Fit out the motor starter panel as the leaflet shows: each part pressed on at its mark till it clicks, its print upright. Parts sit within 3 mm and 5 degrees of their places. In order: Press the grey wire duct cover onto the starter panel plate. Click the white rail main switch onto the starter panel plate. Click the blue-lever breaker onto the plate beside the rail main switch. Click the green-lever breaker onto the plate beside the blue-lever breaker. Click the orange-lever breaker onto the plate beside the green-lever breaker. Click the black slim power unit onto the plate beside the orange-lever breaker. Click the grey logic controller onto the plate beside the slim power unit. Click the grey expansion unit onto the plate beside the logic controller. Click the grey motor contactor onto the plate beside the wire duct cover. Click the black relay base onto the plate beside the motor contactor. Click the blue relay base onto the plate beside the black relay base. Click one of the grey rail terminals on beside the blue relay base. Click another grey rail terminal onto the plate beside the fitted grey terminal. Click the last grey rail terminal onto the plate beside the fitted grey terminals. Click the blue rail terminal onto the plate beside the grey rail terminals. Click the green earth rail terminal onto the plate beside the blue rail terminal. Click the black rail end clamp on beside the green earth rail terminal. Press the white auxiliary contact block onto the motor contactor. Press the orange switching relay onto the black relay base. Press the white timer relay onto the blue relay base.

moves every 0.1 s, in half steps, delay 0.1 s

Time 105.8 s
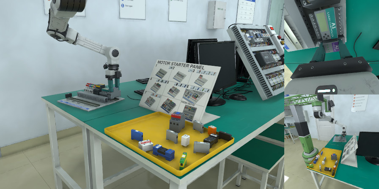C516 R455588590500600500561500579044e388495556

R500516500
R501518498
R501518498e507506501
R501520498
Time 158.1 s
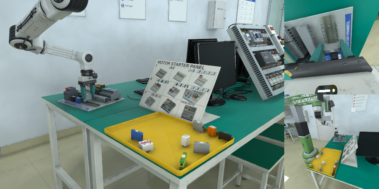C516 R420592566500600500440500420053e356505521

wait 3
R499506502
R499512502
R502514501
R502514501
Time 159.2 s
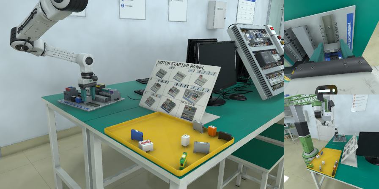C516 R420596566500600501440500420053e357507521

R500520500
hold
R500512500e502500504
R500506500
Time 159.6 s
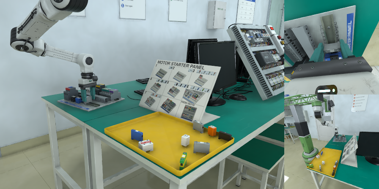C516 R420596566500600500440500420053e357507521

R500500500
R500494500
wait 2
R500496500500502500510
R500500500
hold
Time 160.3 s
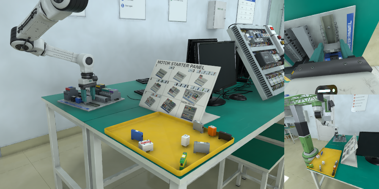C516 R420596566500600500440500420056e357507521

hold
hold
hold
hold
R501478498
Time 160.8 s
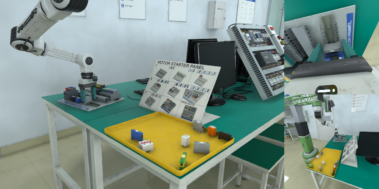C516 R420596566500600500439500421063e357507521

R503452497
R515424489500506500500
R531408479500514500504e489454519
R558414463500524500500e504460535
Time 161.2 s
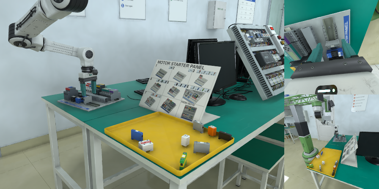C516 R424579563500600501434501425063e355500523

R583434447500532500500e523478549
R600460436498538499500e543498561
R604480432498540499500e560512568
R606496430500542500500
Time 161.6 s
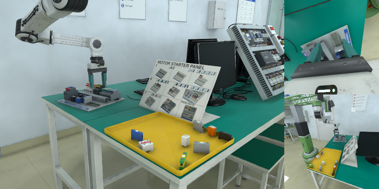C516 R443572552501600500418501443067e363498535

R606506430500542500500
R606510430500542500500
R606510430500542500500e617534564
R607510431500542500500
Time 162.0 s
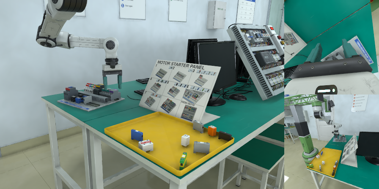C516 R468574535500600500403500475067e383506549

R607512431500542500500
R607512431500542500500
R607512429498542499500e642526525
R606512430498542499500
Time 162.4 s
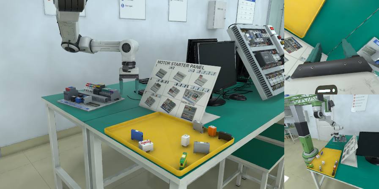C516 R491577521500600500400500506067e413513557

R607510431500542500500
R606510430501542498500
R606510430501542498500e638508482
R606512433498542499500e634500473
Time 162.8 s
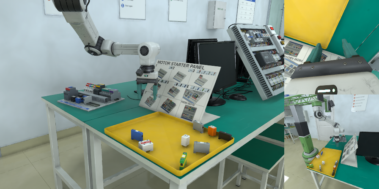C516 R510579508500600500405500532067e443516556

R607512431498542499500e629496464
R607510431500542497500e624494454
R607510431501542498500e620490448
R607512434501542498500e613486440
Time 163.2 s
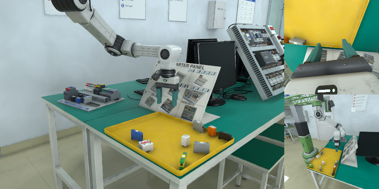C516 R533581494499600500420499559067e470515547

R605514434500542497500e604484432
R595514439500538497500e589486431
R586516447500534497500e575488435
R571518458498528499500e560490440
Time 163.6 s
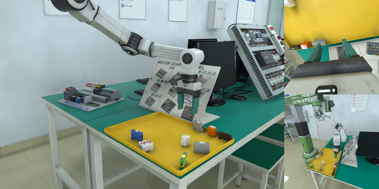C516 R555585479500600500442500581067e490512532

R557520468498522499500
R537518482500512497500
R518518492501506498500
hold
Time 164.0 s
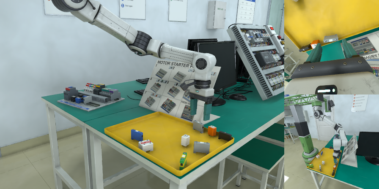C516 R561589475500600500449500586067e497511523

hold
R500500503
hold
hold
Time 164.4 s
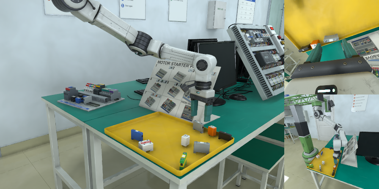C516 R562590476500600500449500586067e497512523

hold
R500498500
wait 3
R500512500
R501526498498502499500
R500536497
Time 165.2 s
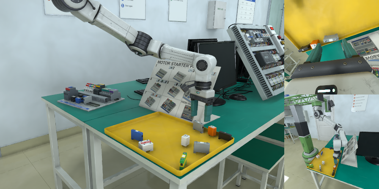C516 R562591476500600500449500586067e497513522

R498536499
R500528500
R500516500
R500508500
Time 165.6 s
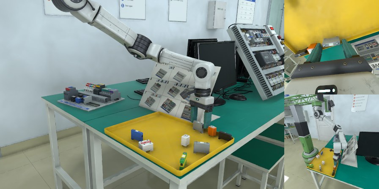C516 R562598475500600500449501586067e496516520

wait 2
R500498500500500500460
R500500500500500500460
R500500500500500500460
hold
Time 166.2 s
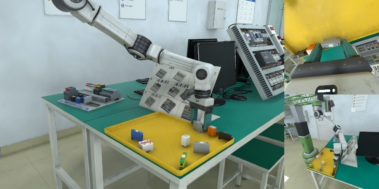C516 R562599476500600500449501586066e496516520

hold
R500500500500500500460
R500500500500500500490
R500500500500500500490
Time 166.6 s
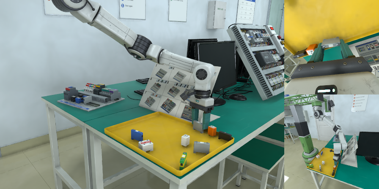C516 R562599476500600499449501586053e496516520

R498500499500500500490
hold
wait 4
R497476503
R492452506500502500500e498478530
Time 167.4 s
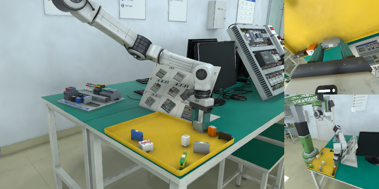C516 R562597475500600499450501586053e496515521

R469434523500508500500e481472558
R440432538500516500500e459476578
R415446556500520500500e434484588
R398468565500524503500e418490588
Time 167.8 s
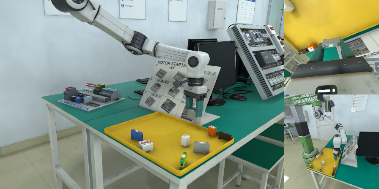C516 R551584483502600499458501591053e488511536

R390486569500526503500e408492584
R389494570500528503500e402490576
R390500569500528503500e397486570
R392504570502526501500e395482563
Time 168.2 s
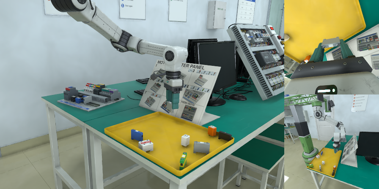C516 R525582499501600499479501598053e467508552

R390506572502526501500e391476559
R390504572499528502500e386468552
R389504570499528502500e385460544
R390506569502526501500
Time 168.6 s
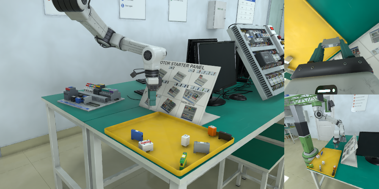C516 R505583512501600499496501600053e443502563

R392506570502526501500
R392504570502526501500
R392504570500526500500e386438512
R392504570499526502500e393432505
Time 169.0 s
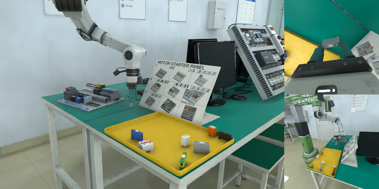C516 R482585526501600500515500599053e418491567

R392504570499526502500
R392504570500526500500e376458475
R392504570502526501500e353492449
R393506569502526501500e359502436
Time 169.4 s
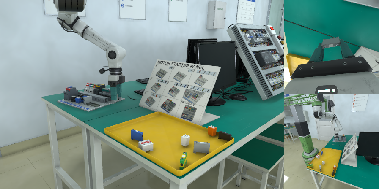C516 R458586541500600499534500594053e392482562

R393508569500528500500e384484439
R393508569500528500500e407476443
R401508562502524501500e427472453
R413512554503522500500e443486456
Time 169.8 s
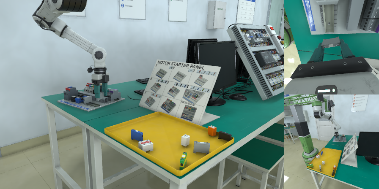C516 R434588556500600500552500585053e371478550

R430514548501518498500e450500457
R442518537500514500500e459516459
R465518522500510500500e474524469
R482516511e487530478
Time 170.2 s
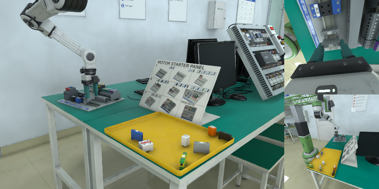C516 R424591563501600500560500580053e363481542

R495510503
hold
R500500500
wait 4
R497504503500502500500
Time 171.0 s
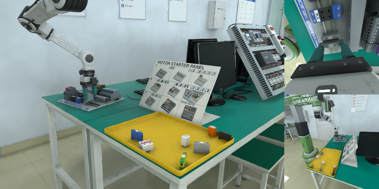C516 R423592563500600500560500580053e362483540

R496510505
R497514503
R500514500502500501500
R500516500
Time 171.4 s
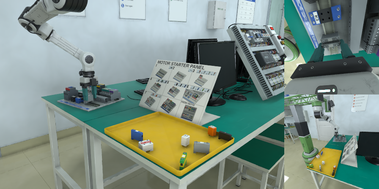C516 R423595564500600500561500579053e362485540

R500518500
R500516500
R500518500500500500500
R500520500
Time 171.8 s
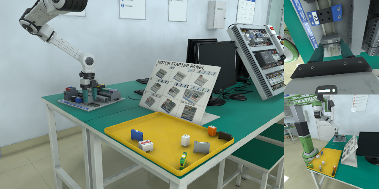C516 R422596564500600500561500579053e363486541

hold
R500512500
R500504500
R501500498
R503494500
hold
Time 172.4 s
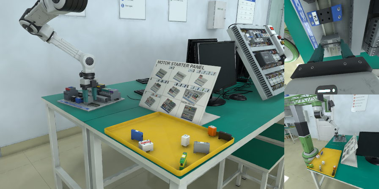C516 R422596564500600500561500579053e363486541

hold
R500496500501500498510
R500500500
hold
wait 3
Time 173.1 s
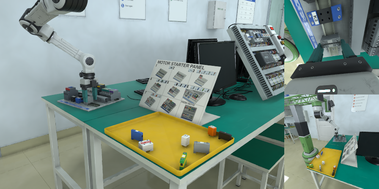C516 R423596564500600500561500579063e363486540

R500500500500500500500
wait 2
R501478498
R503452497
R512422486500504500500
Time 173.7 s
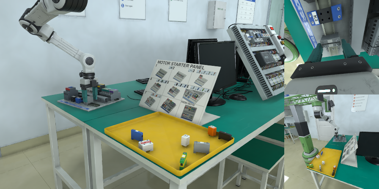C516 R423592564500600500561500579063e362482540

R528406468498508499504
R550414445500514500500
R568434424500518500500
R583460410500520500500
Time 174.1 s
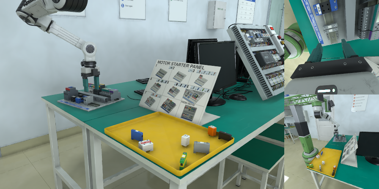C516 R432574553500600500568500573064e363473543

R585480405500522500500
R587496403499522502500
R588504404497522500500
R590508403498524499500
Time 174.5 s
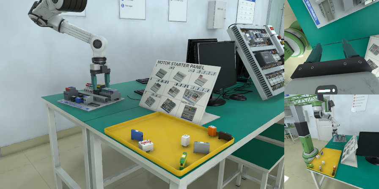C516 R448572536500600500577500563067e377481554

R588510402500524500500
R587510403500522500500
R587512406500522500500
R587510403500522500500
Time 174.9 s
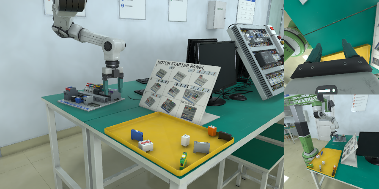C516 R467574516500600500587500549067e405498562

R587510403500522500500
R587510403500524500500
R588510404500524500500
R588510404500522500500
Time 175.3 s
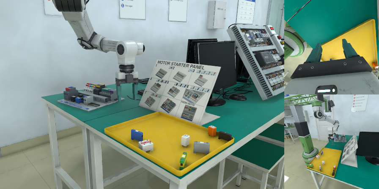C516 R486577496500600500594500534067e438512559

R587510403498522499500
R587510403500524497500
R587510403500524497500
R587510403500522500500
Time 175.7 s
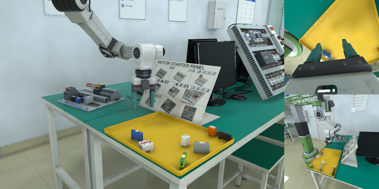C516 R507579473500600500599500515067e466520545

R588510404500522500500
R588510404500522497500
R590510406500522497500
R590510406498524499500
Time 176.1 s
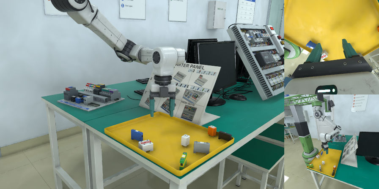C516 R523581455499600501600501502067e488521526

R590510406498524499500
R588512407498522496500e571476403
R583514413498520496500e561474402
R572518430498518496500e545478415
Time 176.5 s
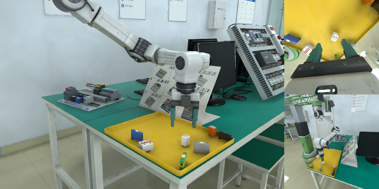C516 R541584435499600500599501485067e503517504

R554522447498514499500
R536522470500508497500
R519518487
R508510499
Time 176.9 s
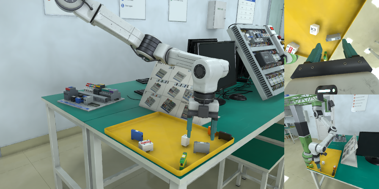C516 R550589425499600501597501476067e507516493

R504502501498500499500
hold
hold
hold
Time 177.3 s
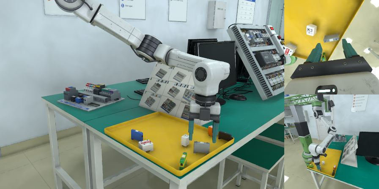C516 R551590425500600500597500476067e507516493

hold
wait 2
R502512501500498500500
R502526501
R500534500500498500500
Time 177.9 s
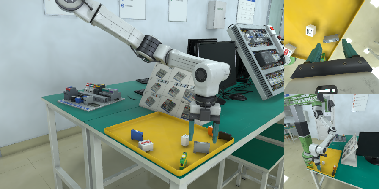C516 R551592425500600500597500477067e506517493

R500534500
R500528500
R500518500
hold
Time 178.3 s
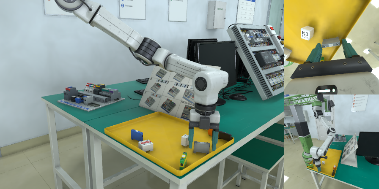C516 R551598425500600500597500478067e505519491

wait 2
R499500502500500500460
R500500500500500500460
R498500499500500500460
R498500499
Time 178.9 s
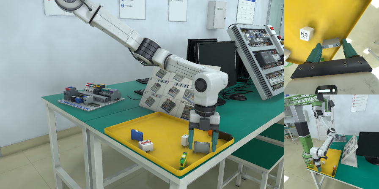C516 R551599425500600500597500478065e505519491

hold
R500500500500500500460
R500500500500500500460
R500500500500500500490
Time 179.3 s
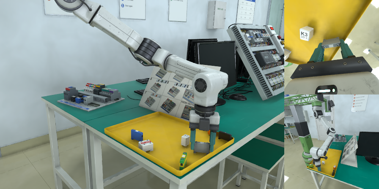C516 R551599425500600500597500478053e505519491

R500500500500500500490
R500500500500500500490
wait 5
R500476500
R497450503
R488420516500496500500
R474406530500492500500e503472564
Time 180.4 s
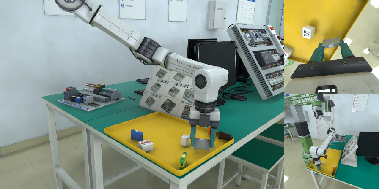C516 R551592426500600500598500478053e506517495

R451414553500488500500
R432434576502482501500
R418460588500478503500
R413480594500478503500e433518601
